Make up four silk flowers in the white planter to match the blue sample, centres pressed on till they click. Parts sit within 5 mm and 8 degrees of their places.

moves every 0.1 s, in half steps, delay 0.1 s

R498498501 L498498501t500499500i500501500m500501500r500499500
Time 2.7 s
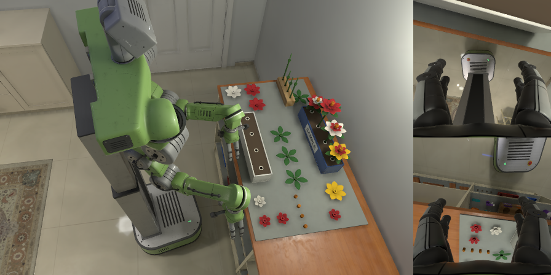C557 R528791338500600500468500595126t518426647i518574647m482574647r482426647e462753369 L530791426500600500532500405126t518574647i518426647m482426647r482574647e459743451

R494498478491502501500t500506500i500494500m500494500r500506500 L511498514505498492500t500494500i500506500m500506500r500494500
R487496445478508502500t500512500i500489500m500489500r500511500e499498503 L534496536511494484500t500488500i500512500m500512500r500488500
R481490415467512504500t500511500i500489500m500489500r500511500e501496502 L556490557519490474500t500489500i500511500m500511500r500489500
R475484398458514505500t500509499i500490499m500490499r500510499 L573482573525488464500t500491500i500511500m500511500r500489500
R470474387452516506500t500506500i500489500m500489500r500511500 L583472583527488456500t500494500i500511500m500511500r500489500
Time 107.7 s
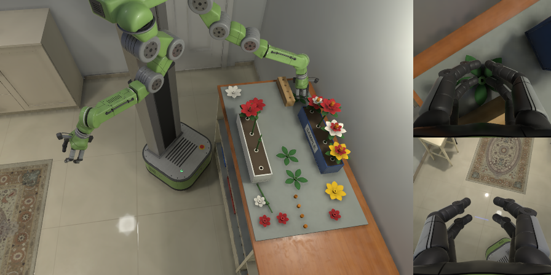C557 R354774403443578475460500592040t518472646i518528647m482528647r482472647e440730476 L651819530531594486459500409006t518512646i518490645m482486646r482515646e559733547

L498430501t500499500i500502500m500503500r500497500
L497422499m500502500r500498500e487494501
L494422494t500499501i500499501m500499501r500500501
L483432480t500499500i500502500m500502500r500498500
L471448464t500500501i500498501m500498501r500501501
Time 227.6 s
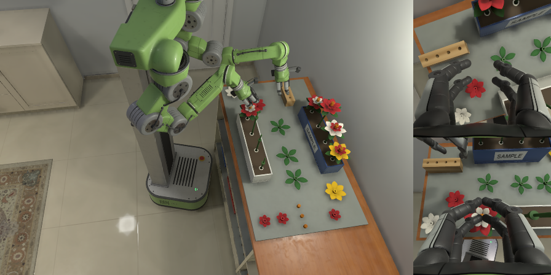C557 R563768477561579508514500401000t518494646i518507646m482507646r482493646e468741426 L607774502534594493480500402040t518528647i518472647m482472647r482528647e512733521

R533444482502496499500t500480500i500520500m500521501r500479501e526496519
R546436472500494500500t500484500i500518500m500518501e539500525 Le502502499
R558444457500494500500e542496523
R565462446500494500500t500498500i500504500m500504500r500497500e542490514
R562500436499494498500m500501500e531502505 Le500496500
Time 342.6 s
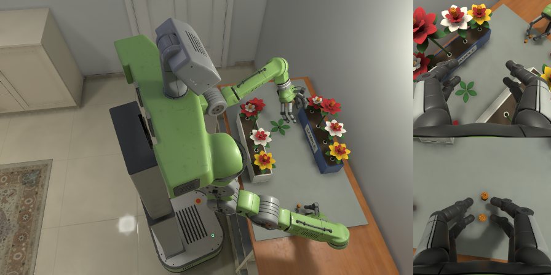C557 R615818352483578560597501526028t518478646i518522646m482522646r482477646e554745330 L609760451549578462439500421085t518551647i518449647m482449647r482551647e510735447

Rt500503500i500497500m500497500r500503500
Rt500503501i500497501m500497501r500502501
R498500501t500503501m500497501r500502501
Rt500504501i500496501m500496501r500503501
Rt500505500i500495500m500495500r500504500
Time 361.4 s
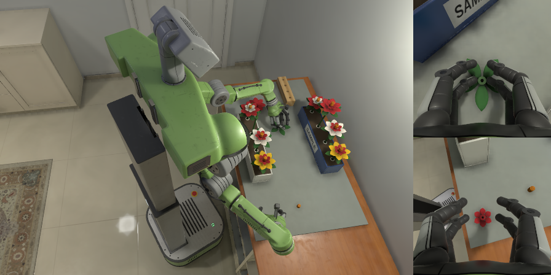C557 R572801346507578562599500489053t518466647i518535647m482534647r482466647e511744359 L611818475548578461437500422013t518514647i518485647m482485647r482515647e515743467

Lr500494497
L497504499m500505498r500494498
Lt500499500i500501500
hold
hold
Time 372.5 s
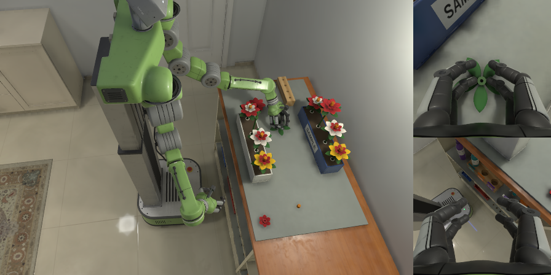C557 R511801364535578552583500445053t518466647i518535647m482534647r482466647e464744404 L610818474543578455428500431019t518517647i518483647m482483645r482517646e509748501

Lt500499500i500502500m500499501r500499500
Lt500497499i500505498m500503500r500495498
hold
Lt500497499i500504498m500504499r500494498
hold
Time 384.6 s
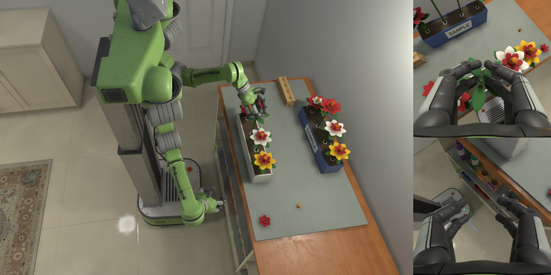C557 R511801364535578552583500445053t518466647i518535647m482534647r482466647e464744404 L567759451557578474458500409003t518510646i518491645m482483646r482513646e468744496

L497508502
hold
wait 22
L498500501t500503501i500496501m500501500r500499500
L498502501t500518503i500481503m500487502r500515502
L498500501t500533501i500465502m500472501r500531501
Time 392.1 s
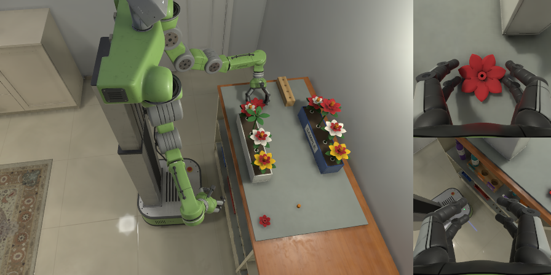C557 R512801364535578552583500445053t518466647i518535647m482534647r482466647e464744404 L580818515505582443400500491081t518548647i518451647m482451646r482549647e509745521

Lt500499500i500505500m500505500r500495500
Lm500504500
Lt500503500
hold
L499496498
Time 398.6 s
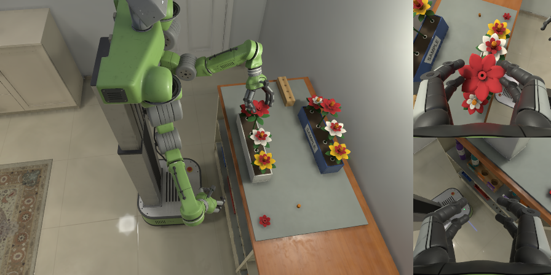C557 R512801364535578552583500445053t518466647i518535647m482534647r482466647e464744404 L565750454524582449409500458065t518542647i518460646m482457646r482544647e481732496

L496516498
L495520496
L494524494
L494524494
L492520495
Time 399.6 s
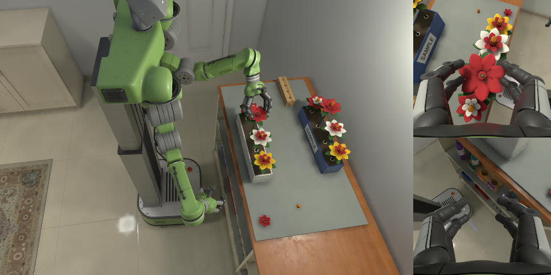C557 R512801364535578552583500445053t518466647i518535647m482534647r482466647e464744404 L564758452524582449409500458065t518542647i518460646m482457646r482544647e480738496

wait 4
L497498502
hold
L497500502
L497500502
hold
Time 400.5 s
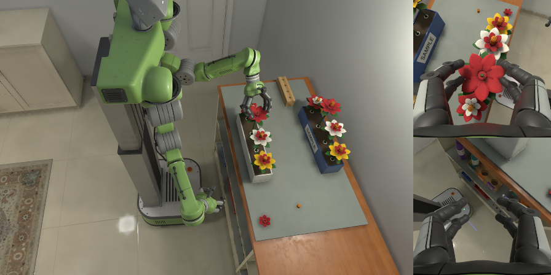C557 R512801364535578552583500445053t518466647i518535647m482534647r482466647e464744404 L564758452524582449409500458065t518542647i518460646m482457646r482544647e480739496

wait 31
L498500501t500501500i500499500m500502500r500498500
Lt500505500i500494500m500498500r500502500
Lt500508500i500490500m500493500r500506500
R502500499 L497494502t500508500i500490500m500493500r500506500
R520502495500506500500 L497480502m500494500r500505500
R544506487500512500500 L498466504
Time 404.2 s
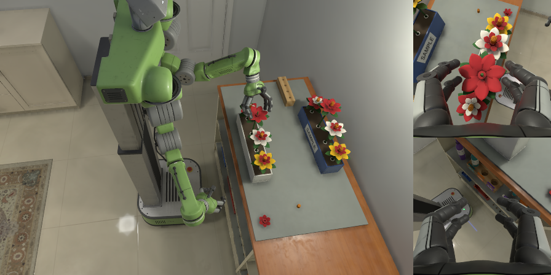C557 R512801364535578552583500444053t518466647i518535647m482534647r482466647e464744403 L564758452524582449409500458083t518550647i518451647m482451647r482549647e480739496

R569508479500518500500 L499460522497500499500
R587512473499524498500 L499460545496502498500
R597514471499528498500 L499474571494504499500
R599514470497528499500 L499492590494504499500
R602512471497528499500 L497506598494504499500
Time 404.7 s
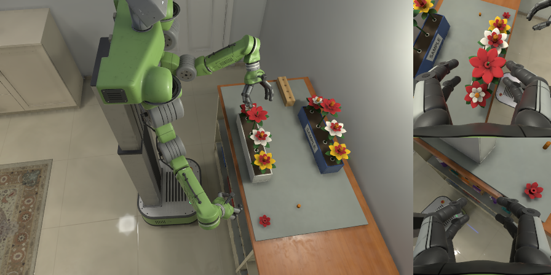C557 R534805357543578545571501429053t518466647i518535647m482534647r482466647e467748396 L564749463524580446409500459086t518551647i518449647m482449647r482551647e481735498

R602512471499530498500 L495516599494502499500
R601512469498530497500 L493524596
R601514469496530498500 L493530591
R595514472497528499500 L491530585500502500500
R585516474497526499500 L493530577
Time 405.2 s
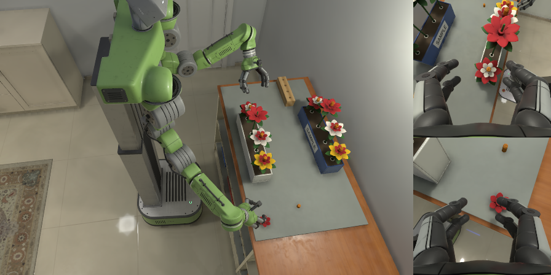C557 R562809349553578532551501414053t518466647i518535647m482534647r482466647e477751387 L563755489524578442408500461086t518551647i518449647m482449647r482551647e479734504

R561518481498520497500 L493526561
R536520490498512497500 L494518544
R514514496 L496508524
hold
hold
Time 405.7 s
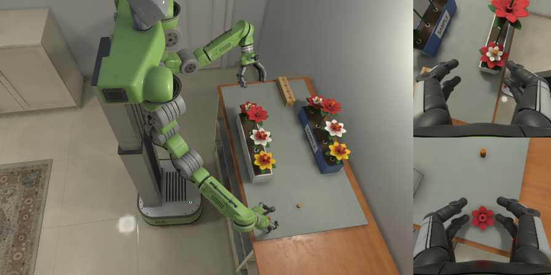C557 R574814345557578525541500409053t518466647i518535647m482534647r482466647e484752382 L563760501524578442408499461086t518551647i518449647m482449647r482551647e480734508

hold
R500512500
R501522502
R501522502
R498514501
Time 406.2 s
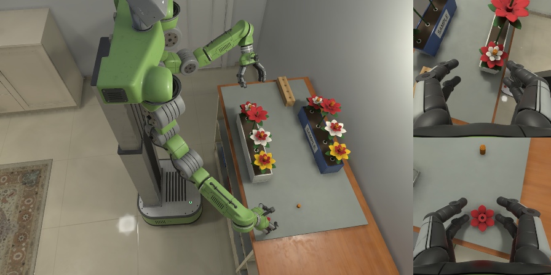C557 R574817345557578525541500409053t518466647i518535647m482534647r482466647e484752382 L563760500524578442408500461086t518551647i518449647m482449647r482551647e480734508

hold
hold
hold
hold
R498500501t500503500i500497500m500497500r500503500
R500502500t500509500i500491500m500491500r500509500
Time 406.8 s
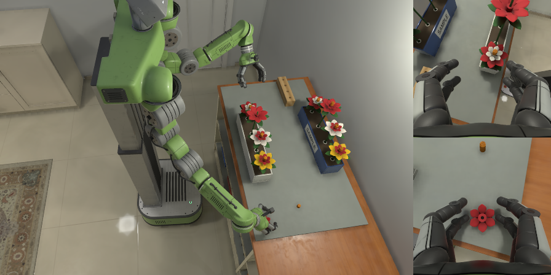C557 R574818345557578525541500409052t518466647i518534647m482534647r482466647e484753382 L563760500524578442408500461086t518551647i518449647m482449647r482551647e480734508

Rt500512500i500487500m500488500r500513500
Rt500503499i500496499m500496499r500504499
Rt500500499i500497498m500496498r500504498
Ri500500499m500496498
Rm500496499
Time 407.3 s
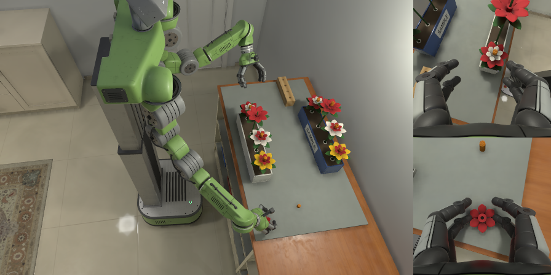C557 R574818345557578525541500409035t518474646i518525646m482528646r482471647e484753382 L563760500524578442408500461086t518551647i518449647m482449647r482551647e480734508

R498496501
R498482501
R498464504
R499442514501498502500
R504424526501496502500 L497498502
R507414542500492500500
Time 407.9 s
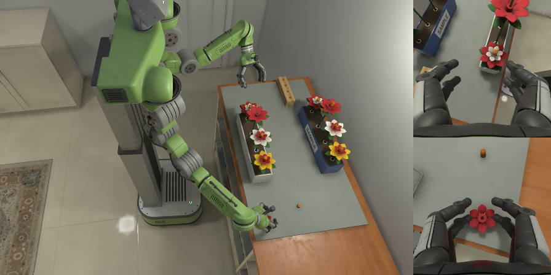C557 R574814345557578525541500409035t518474646i518525646m482528646r482471646e483751383 L563760500524578442408500461086t518551647i518449647m482449647r482551647e480734508

R509414558500490500500
R512418570500488500500
R515424578502484499500
R515430582503484501500
R516434584503486501500
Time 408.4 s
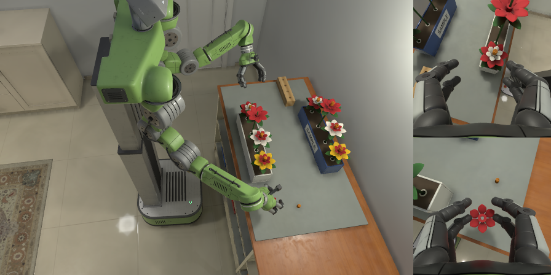C557 R577790361554578530549499413035t518474646i518525646m482528646r482471646e481746389 L563760501524578442408500461086t518551647i518449647m482449647r482551647e480734508

R517434586502488499500
R516434587502488499500
R512438589501488502500
R510442593501488502500
R506446595502488499500
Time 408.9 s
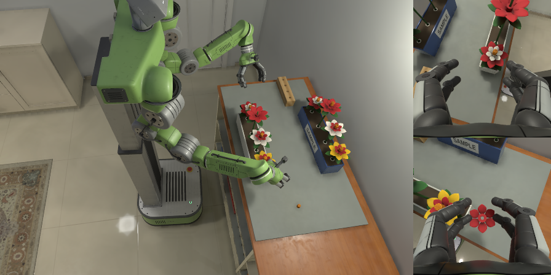C557 R582773384551579535558499418035t518474646i518525646m482528646r482471646e482741393 L563760501524578442408500461086t518551647i518449647m482449647r482551647e480734508

R505448596502488499500
R498454597502490499500
R494456597502492499500
R485458598503492501500
R480458597501492502500
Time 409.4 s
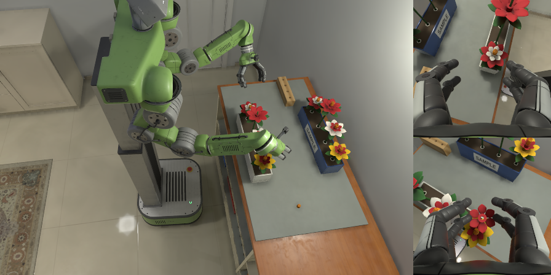C557 R583760410548579540565499424035t518474646i518525646m482528646r482471646e481737398 L563760501524578442408500461086t518551647i518449647m482449647r482551647e480734508

R471460595500492500500
R463462593502492499500
R458468592502492499500
R455474591503492501500
R457480587503494501500
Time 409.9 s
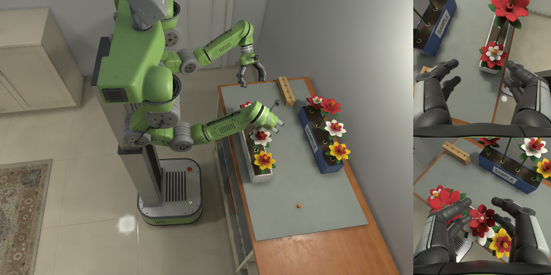C557 R576751433545578542569499428035t518474646i518525646m482528646r482471646e477734402 L563760501524578442408500461086t518551647i518449647m482449647r482551647e480734508

R460488581501494502500
R469500561
R479508539
R488508519502498499500
hold
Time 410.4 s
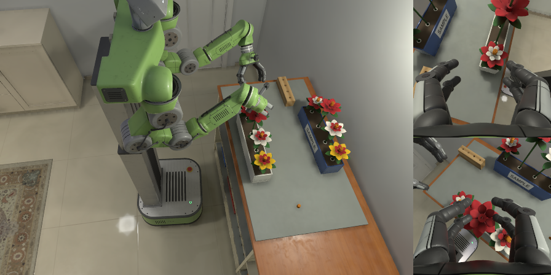C557 R566749454543579544572500431035t518474646i518525646m482528646r482471646e474735404 L563760501524578442408500461086t518551647i518449647m482449647r482551647e480734508

hold
Re530544510
Re530544510
Re530544510
hold
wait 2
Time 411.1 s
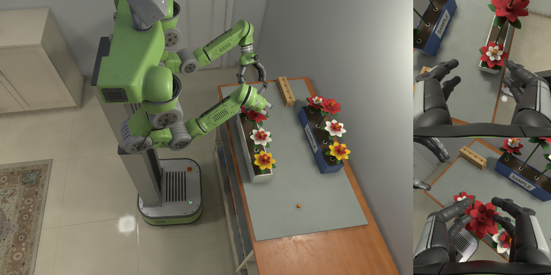C557 R566749455543578545573500431035t518474646i518525646m482528646r482471646e474735404 L563760501524578442408500461086t518551647i518449647m482449647r482551647e480734508

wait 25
R497500499
R499504498
R498508497
R498512497
R497514499
R497516499
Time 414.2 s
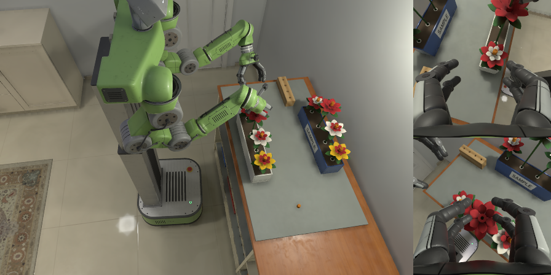C557 R566751454543578545573500431035t518474646i518525646m482528646r482471646e474736404 L563760501524578442408500461086t518551647i518449647m482449647r482551647e480734508

R497518499
R499518498
R499514498
R497508499
hold
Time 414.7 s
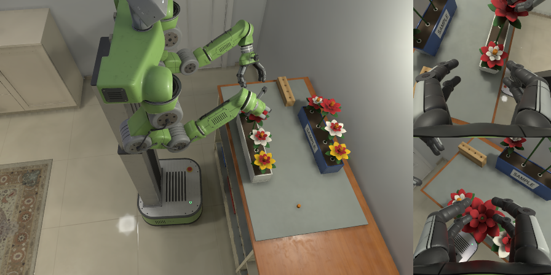C557 R566756454543578545573500431035t518474646i518525646m482528646r482471646e472738403 L563760501524578442408500461086t518551647i518449647m482449647r482551647e480734508

Re518530506
hold
R499498498
hold
hold
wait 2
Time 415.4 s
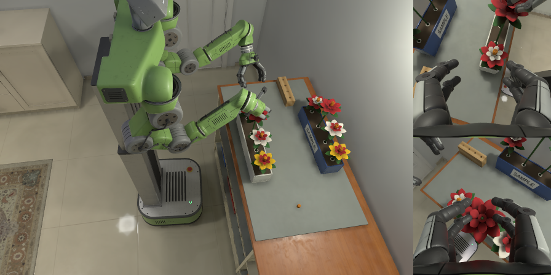C557 R566756454543578545573500431035t518474646i518525646m482528646r482471646e473740403 L563760501524578442408500461086t518551647i518449647m482449647r482551647e480734508

R496500498
Re509514504
Re511514503
hold
hold
hold
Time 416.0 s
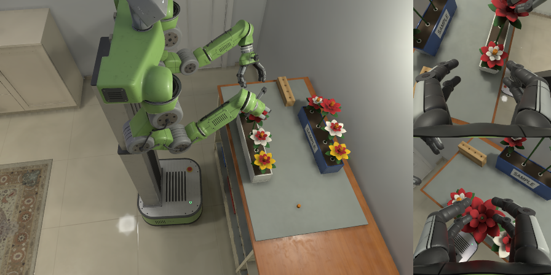C557 R566756454543578545573500431035t518474646i518525646m482528646r482471646e474741404 L563760501524578442408500461086t518551647i518449647m482449647r482551647e480734508

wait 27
R497500499
Rt500497500i500503500m500499500r500501500
Rt500493501i500508501m500504500r500496500
R499494498t500491501i500511501m500507500r500493500
R499478498m500507500r500493500
R501458497
R507438489500502500500m500502500r500498500
R519430477500504500500
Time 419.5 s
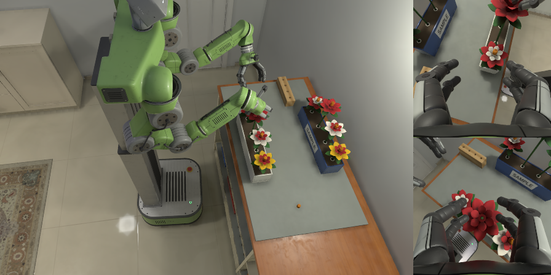C557 R566752454543578545573500431054t518465647i518535647m482535646r482465646e475740404 L563760501524578442408500461086t518551647i518449647m482449647r482551647e480734508

R535460453500510500500
R546500430500516500500
R549530419500518500500
R546542418500516500500
R543548417499510498500
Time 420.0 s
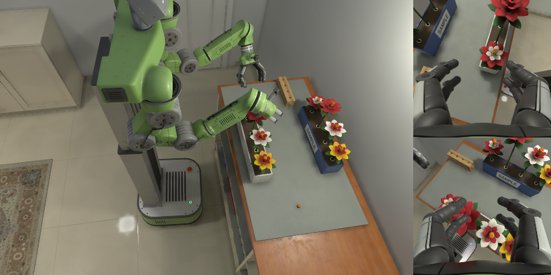C557 R576746441547578541566500424055t518465647i518536647m482536646r482464646e481736403 L563760501524578442408500461086t518551647i518449647m482449647r482551647e480734508

R541550418499506498500
R541552418499510498500
R541554421499516498500
R539556422499520498500
R539556422499522498500
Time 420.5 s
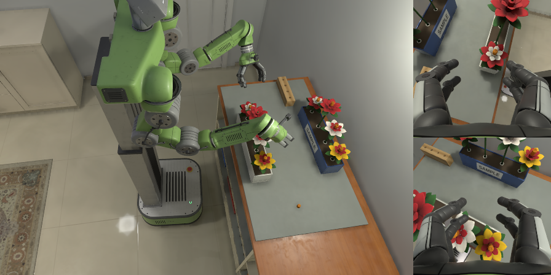C557 R588760419550578536558501418055t518465647i518536647m482536646r482464646e485740400 L563760501524578442408500461086t518551647i518449647m482449647r482551647e480734508

R539558422499518498500
R540558424499514498500
R538558425497510499500
R537560426497508499500
R535564427499506498500
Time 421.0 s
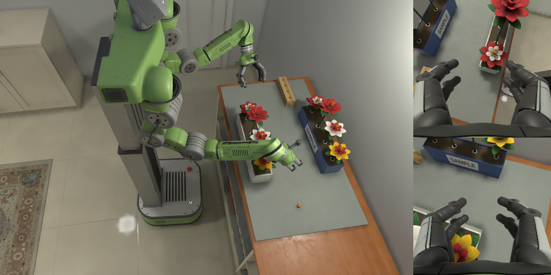C557 R599775398555579529546500411055t518465647i518536647m482536646r482464646e491743395 L563760501524578442408500461086t518551647i518449647m482449647r482551647e480734508

R533568428
R533570428499504498500
R533570431
R531570432499504498500
R531570432499506498500
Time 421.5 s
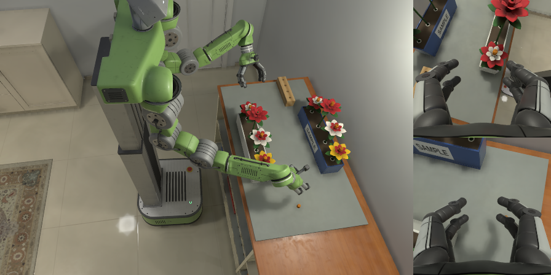C557 R609793379555579527543501410055t518465647i518536647m482536646r482464646e501745388 L563760501524578442408500461086t518551647i518449647m482449647r482551647e480734508

R528566438497508499500
R523562446
R515552463499504498500
R508538479
R502520492
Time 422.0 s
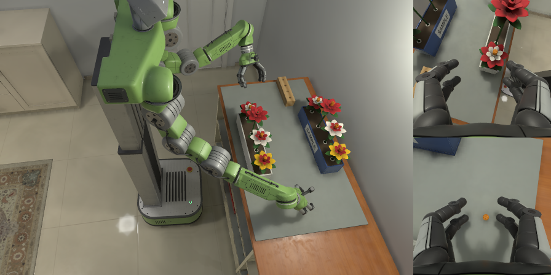C557 R616809364556579525540501408055t518465647i518536647m482536646r482464646e512744379 L563760500524578442408500461086t518551647i518449647m482449647r482551647e480734508

hold
Re491528505
R498498504
hold
R498502501t500503500i500497500m500497500r500503500
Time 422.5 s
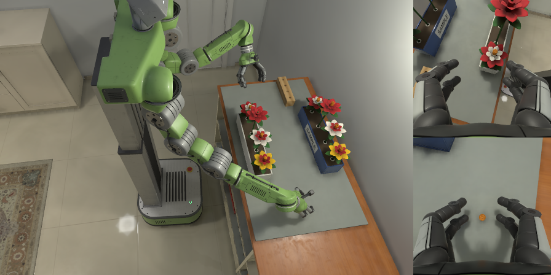C557 R617813362557578524539500408055t518465647i518536647m482536646r482464646e513745379 L562760501524578442408500461086t518551647i518449647m482449647r482551647e480734508

R499512503t500509500i500491500m500492500r500508500
R499520503497502499500t500512500i500488500m500488500r500512500
R499520503t500512500i500488500m500488500r500512500
R498512501t500506500i500494500m500495500r500505500
R497506502t500503500i500495500m500495500r500505500
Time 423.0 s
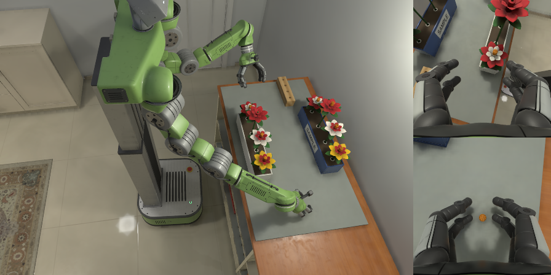C557 R617817363557579523538499408033t518476647i518525647m482525646r482475646e513745379 L563760500524578442408500461086t518551647i518449647m482449647r482551647e480734508

R497502502t500504499i500495499m500496499r500504499
Rm500496499r500504499
Rt500501500i500498500m500499500r500501500
Rt500498501i500501501r500500501
hold
R498496501i500501500
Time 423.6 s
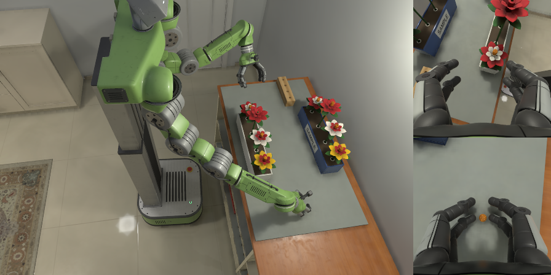C557 R617818363558579523538499408023t518481647i518520647m482520646r482479646e513745379 L563760500524578442408500461086t518551647i518449647m482449647r482551647e480734508

R499496503
hold
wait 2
Rt500506499i500495500m500496500r500505500
R498500501
Rt500506500i500495500m500496501r500505500
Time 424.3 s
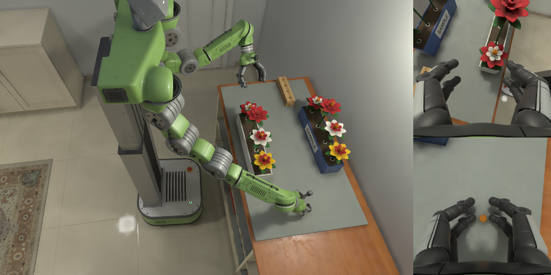C557 R617818363558579523538499408022t518481647i518519647m482520646r482480647e514745379 L563760501524578442408500461086t518551647i518449647m482449647r482551647e480734508

R497500502t500505500i500495500m500496500r500505500
Rt500504500i500495500m500495500r500505500e499516498
Rt500503500i500495500m500494500r500505500e499518498
Rt500502499i500497498m500496498r500504498e501512497
Rt500504498i500494497m500491496r500508496
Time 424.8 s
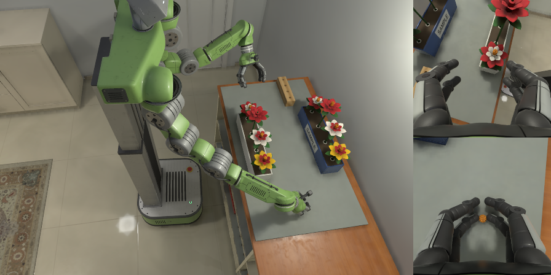C557 R617818363557579523538499408006t518489647i518511647m482515647r482486647e513746379 L563760501524578442408500461086t518551647i518449647m482449647r482551647e480734508

Rt500504498i500494497r500509496
R498494501
R497482499i500498499r500508497
R497464502
R491444508
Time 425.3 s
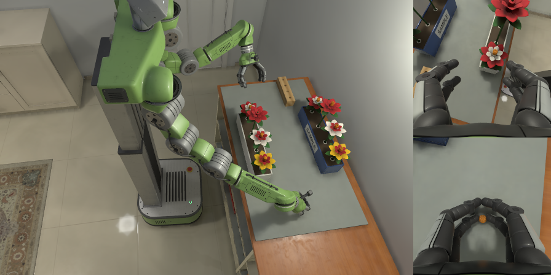C557 R617817363558579523538499407000t518493645i518506644m482514646r482487646e513746379 L563760500524578442408500461086t518551647i518449647m482449647r482551647e480734508

R484428519
R472420531500502500500
R463418544500504500500
R460420553503504501500
R461422559503504501500
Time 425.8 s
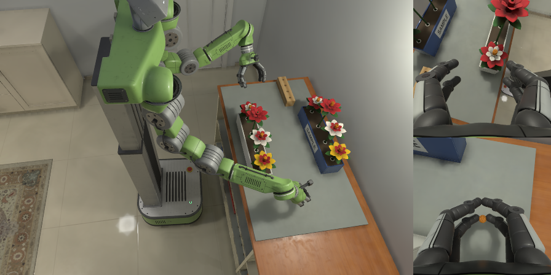C557 R613801368558578522537499407000t518493645i518507644m482514646r482487646e504748385 L563760500524578442408500461086t518551647i518449647m482449647r482551647e480734508

R461426563501504502500
R464430567500506500500
R464434571500506500500
R465434573501506502500
R465434573501506502500
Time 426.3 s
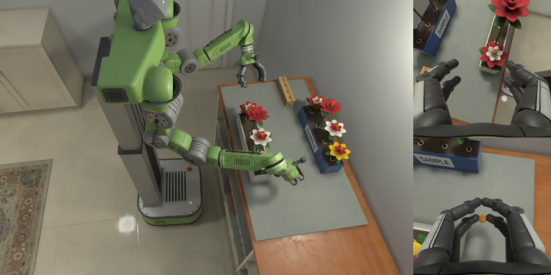C557 R602780386560578518531498405000t518493645i518507644m482514646r482487646e492747394 L563760501524578442408499461086t518551647i518449647m482449647r482551647e480734508

R463436574503506501500
R462438575503506501500
R462440575500506500500
R459446579500506500500
R456452581501506502500
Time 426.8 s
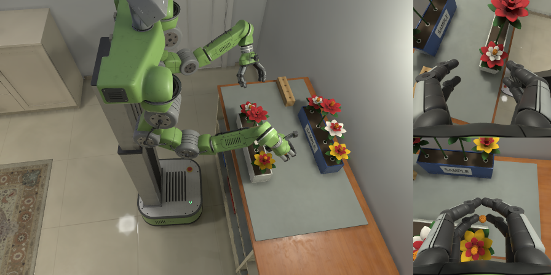C557 R593763405561578515525499403000t518493645i518507644m482514646r482487646e483744400 L563760501524578442408500461086t518551647i518449647m482449647r482551647e480734508

R451458581501506502500
R448466583501506502500
R446474585501506502500
R445476586500504500500
R445478586500504500500
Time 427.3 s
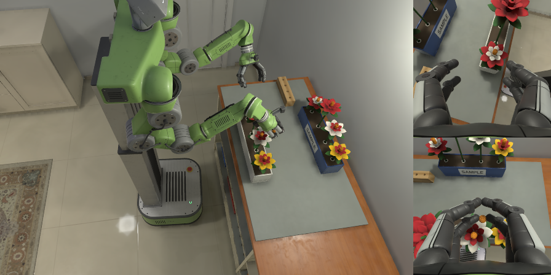C557 R582753425561578511519499402000t518493645i518507644m482514646r482487646e476741404 L563760501524578442408500461086t518551647i518449647m482449647r482551647e480734508

R443480584501506502500
R447482577501506502500
R453486569500504500500
R464496552500502500500
R476506533
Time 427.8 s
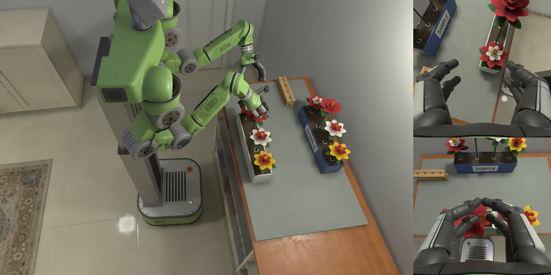C557 R567748448562578508514499401000t518493645i518507644m482514646r482487646e473738406 L563760501524578442408500461086t518551647i518449647m482449647r482551647e480734508

R488506515
R495502503
hold
hold
hold
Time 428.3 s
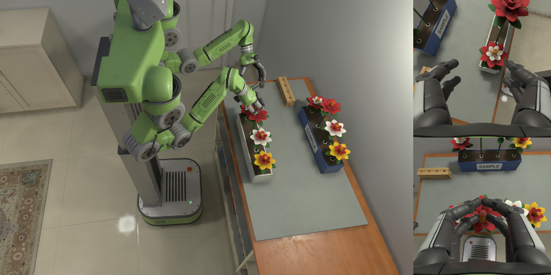C557 R564749453562578508513499401000t518493645i518507644m482514646r482487646e472738407 L563760501524578442408500461086t518551647i518449647m482449647r482551647e480734508

hold
hold
R498500497
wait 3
R507498500
R517498501
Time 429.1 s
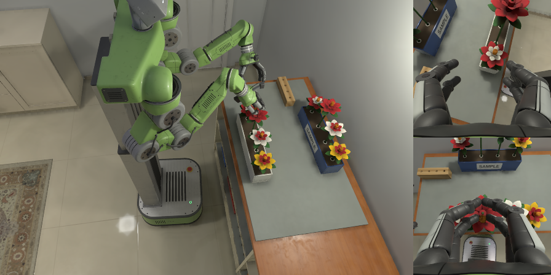C557 R564749453562578508514499401000t518493645i518507644m482514646r482487646e472738406 L563760501524578442408500461086t518551647i518449647m482449647r482551647e480734508

R517500501
R510502501
R502504499
R497504499
R496506498 L496498498
